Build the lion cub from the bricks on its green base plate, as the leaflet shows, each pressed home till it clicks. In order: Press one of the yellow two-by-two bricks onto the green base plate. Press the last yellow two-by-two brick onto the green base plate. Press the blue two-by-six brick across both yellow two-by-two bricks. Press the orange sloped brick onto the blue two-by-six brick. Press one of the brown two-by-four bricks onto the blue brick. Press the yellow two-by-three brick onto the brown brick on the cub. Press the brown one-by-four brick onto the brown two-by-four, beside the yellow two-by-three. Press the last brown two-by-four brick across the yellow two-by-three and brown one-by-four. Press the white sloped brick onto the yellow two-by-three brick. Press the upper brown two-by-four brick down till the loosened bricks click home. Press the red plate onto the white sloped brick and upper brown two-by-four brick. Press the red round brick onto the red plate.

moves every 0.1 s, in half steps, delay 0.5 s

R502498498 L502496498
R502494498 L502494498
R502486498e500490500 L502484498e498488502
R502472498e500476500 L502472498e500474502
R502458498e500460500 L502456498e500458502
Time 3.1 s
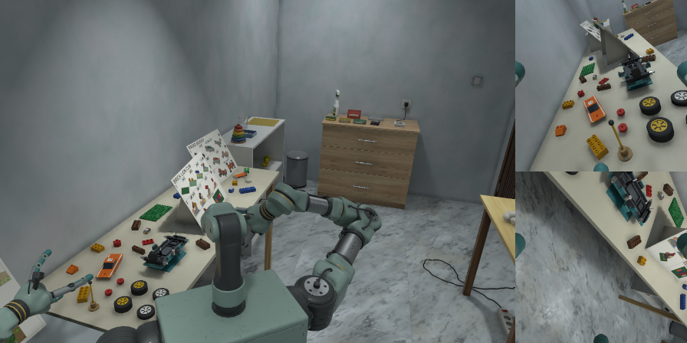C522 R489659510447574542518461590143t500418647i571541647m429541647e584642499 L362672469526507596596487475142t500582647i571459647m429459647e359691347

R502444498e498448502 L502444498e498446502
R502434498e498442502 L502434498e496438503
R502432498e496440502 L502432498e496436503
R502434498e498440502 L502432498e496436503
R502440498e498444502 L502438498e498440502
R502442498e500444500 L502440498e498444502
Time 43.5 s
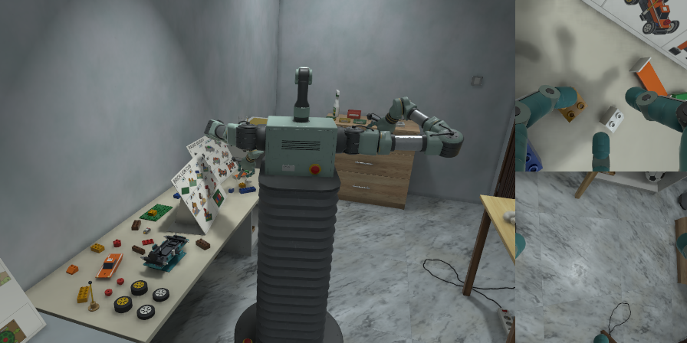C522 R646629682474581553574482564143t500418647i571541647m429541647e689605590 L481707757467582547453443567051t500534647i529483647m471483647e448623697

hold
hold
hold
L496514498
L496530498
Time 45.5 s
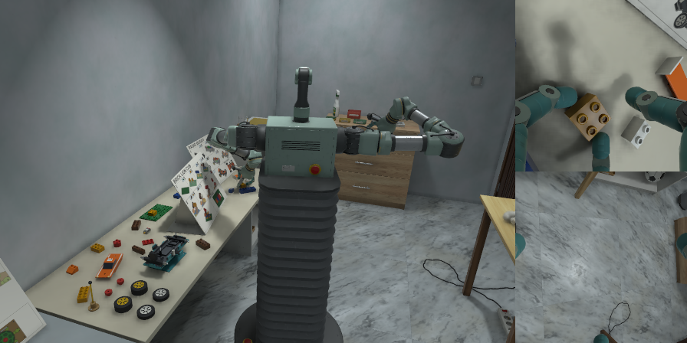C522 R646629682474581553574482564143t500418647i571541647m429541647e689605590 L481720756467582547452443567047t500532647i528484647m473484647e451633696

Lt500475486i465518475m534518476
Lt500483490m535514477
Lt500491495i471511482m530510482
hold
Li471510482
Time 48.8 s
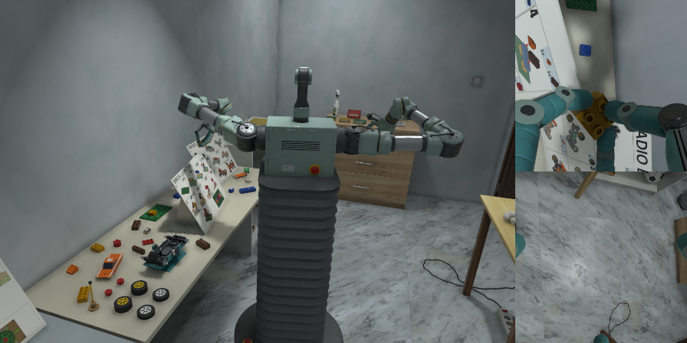C522 R646629682474581553574482564143t500418647i571541647m429541647e689605590 L420649725448584487419446479020t500512641i521494645m480494645e419587669

L409578419500450500500
L419590420502450500500
L427598423502450500500
L438608426502450498500
L448614429502450498500
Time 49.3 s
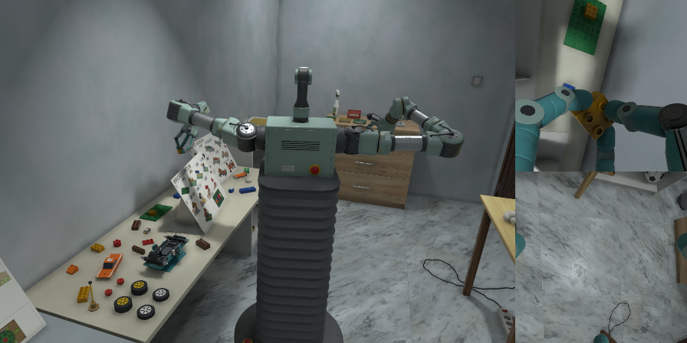C522 R646629682474581553574482564143t500418647i571541647m429541647e689605590 L395658706458585467433447448020t500512641i520494645m480494645e410595656

L458620432502452500500t500495497
L467624436502456500500
L477626441502468500500
L486624446t500494497i468507481
L493610455m532508481
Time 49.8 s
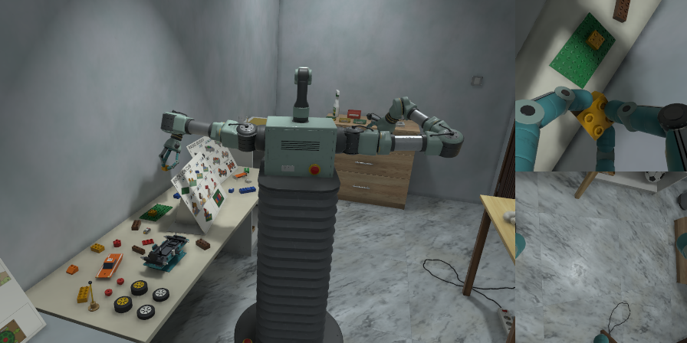C522 R646629682474581553574482564143t500418647i571541647m429541647e689605590 L381676692471585456453447429020t500512641i520494645m480494645e406606651

L498588466t500493497i467508480m532508480
L501554478
hold
Lt500494497i469507482m531507482
Lt500495497i469506482
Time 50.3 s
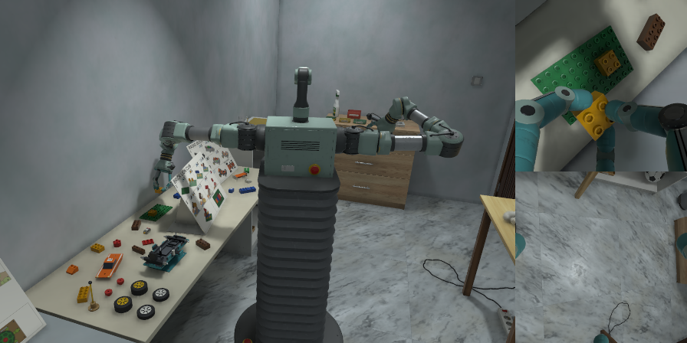C522 R646629682474581553574482564143t500418647i571541647m429541647e689605590 L376703679483585450472447420021t500513641i520494645m479494645e407617652

Lt500496498i470506483m530506483
hold
hold
Li469506483
L502496500i470506483
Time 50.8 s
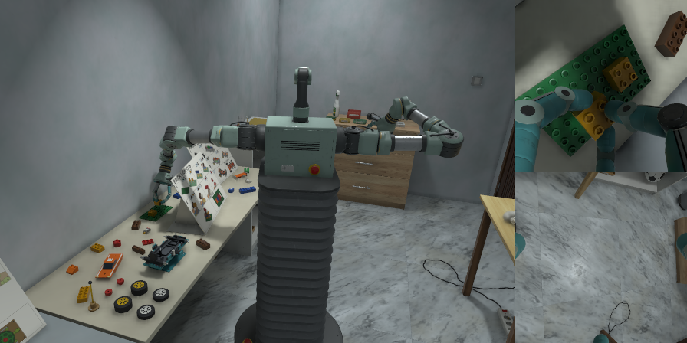C522 R646629682474581553574482564143t500418647i571541647m429541647e689605590 L376712676483585451472448419021t500512641i520494645m479494645e407620652

Lt500496498
Li470505483
hold
L502498498
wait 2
L502500498498500500500m530505483
L504504498
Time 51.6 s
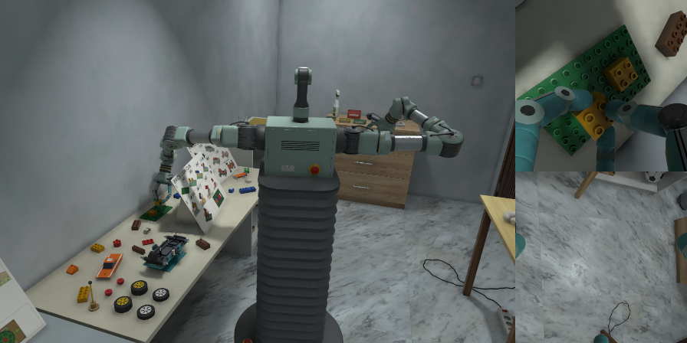C522 R646629682474581553574482564143t500418647i571541647m429541647e689605590 L376712676483585451471448419021t500513642i520494645m479494645e407620652

L504516498
L504526498t500497499
L502528498m530506483
L500524498
L500516498m530505483
L500512498i470505484m530505484
L500506498t500497499i471504484m529505484
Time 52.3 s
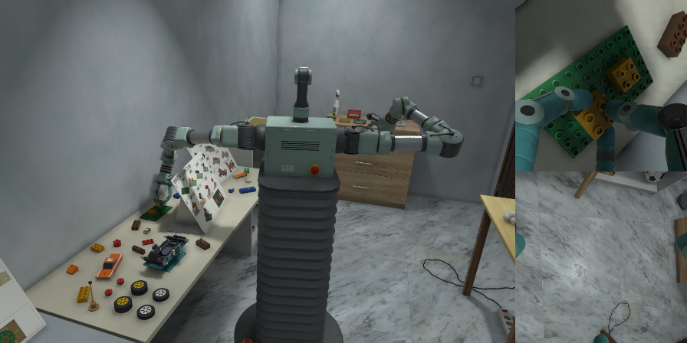C522 R646629682474581553574482564143t500418647i571541647m429541647e689605590 L376715676483585450471447420021t500513642i520494645m479494645e408622654

L502506498t500498499
Li471504485
Lm528504485
Lt500498499
Li470505483m529504484
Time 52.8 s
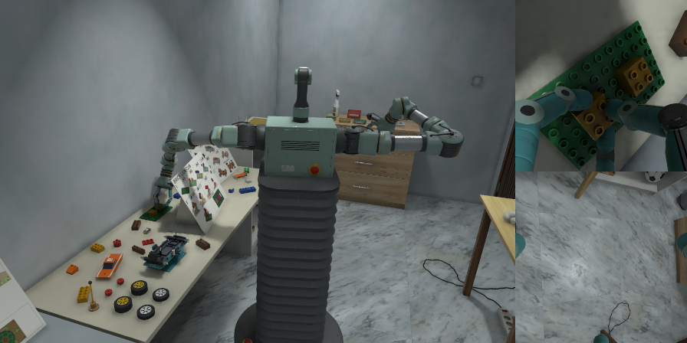C522 R646629682474581553574482564143t500418647i571541647m429541647e689605590 L376719676483585450471447420021t500513642i520494645m479494645e410625656

Lt500497499i469506482m530505483
Lm531505483
L500506498
L502518500i470505483m530505483
L502528502i470505484
L503528504500500500500i470504484m530504484
Lt500490494i473508485m526508486
Lt500485491i469510481m530510482
Lt500482490i467510480m533510480
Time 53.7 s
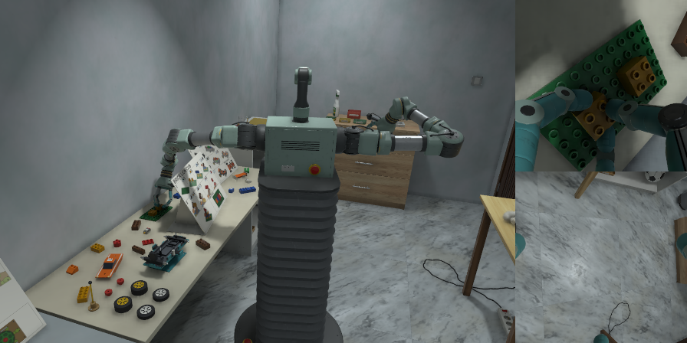C522 R646629682474581553574482564143t500418647i571541647m429541647e689605590 L376720676483585450472447420021t500514642i520495644m479494644e410625656

Lt500480489i465510477m535511478
Li465510477
Lt500480488m535510477
hold
hold
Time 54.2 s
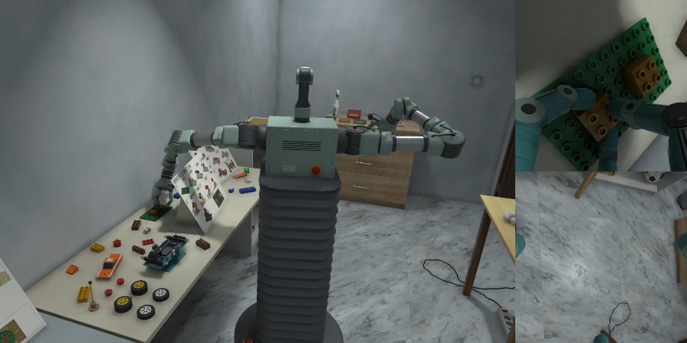C522 R647629682474581553575482564143t500418647i571541647m429541647e689605591 L376721677482585450473447420022t500516642i520498643m480498643e412628658

L498496498t500490495i481507491m519507491
L500490498t500500501i499500500m501500500
L500488498t500502500i501500500m499499500
L500488496500500500500t500503500i502499499m498499499
L500486496t500503499i502499499m498499499
L502484496t500510502i507493501m494494501
L502482498t500511503i507489502m494490502
L500484498t500511504i505489503m495489503
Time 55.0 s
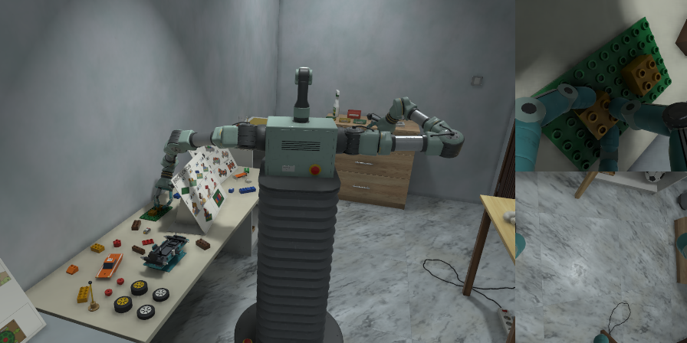C522 R646629682474581553574482564143t500418647i571541647m429541647e689605591 L377721677483585450472447420025t500517643i522498644m478497644e411626657

L498486498t500507503i502492502m497492502
L498482498
L500458500t500502501m499497501
L502428504t500501500i500499500m500499500
L502396516m500499500
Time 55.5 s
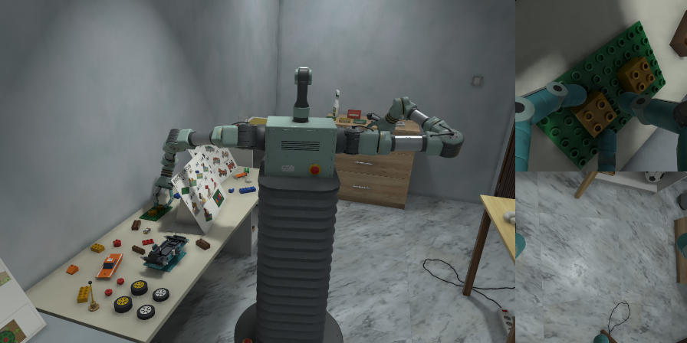C522 R646629682474581553574482564143t500418647i571541647m429541647e689605590 L377718677483585450472447420047t500531645i529487646m471487646e410624656

L505378527
L510368537500502500500
L517366544498504500500
L524368549498510500500
L532372552498514500500
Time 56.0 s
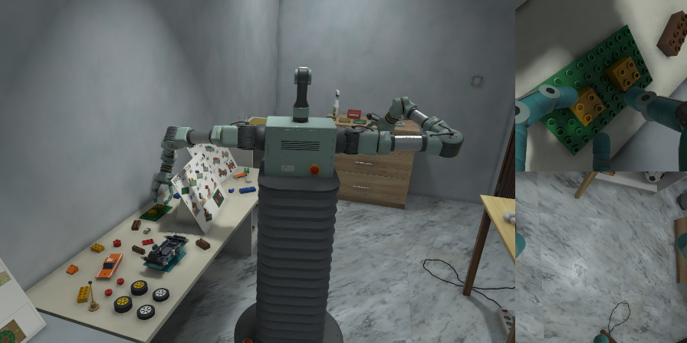C522 R646629682474581553574482564143t500418647i571541647m429541647e689605590 L376706678483585450472447420051t500534647i529484646m471484646e407619652

L543376558498518502500
L553382561498520502500
L565390566498520502500
L574400569498520500500e532440554
L586412571498520500500
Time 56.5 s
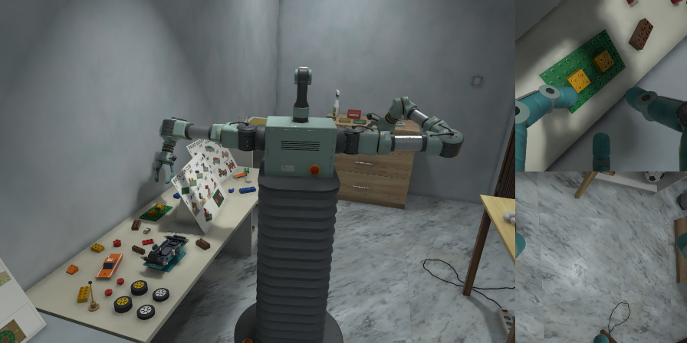C522 R646629682474581553574482564143t500418647i571541647m429541647e689605591 L380682687481585451468447421051t500534646i529484646m471483646e406609651

L594424572498520500500
L602438573500520502500
L610454574500520500500
L616470572500520500500
L621484569500520500500
